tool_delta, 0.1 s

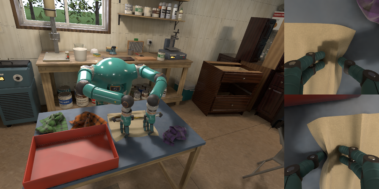R -36 671 751, -1 100 2, -34 -3 94, 29, tips 0 -23 146, 12 22 147, -12 23 147. L 111 672 793, -1 100 3, 33 3 -94, 25, tips 0 21 145, 12 -21 146, -12 -21 147. Base. Camera 689, 5 46 89, 99 -11 0

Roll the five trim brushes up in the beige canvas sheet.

R500499501500500500499t500500501i500499499m500498499 L500501501500500500502t500502501i500500500m500501500 B500500500
